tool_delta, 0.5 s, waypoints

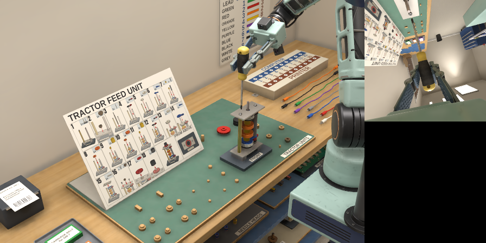R 153 590 1288, -59 35 -73, 78 -1 -63, 30. Base. Camera 1748, -2 52 86, 100 4 0

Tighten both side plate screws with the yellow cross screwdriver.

R511499505503500501470
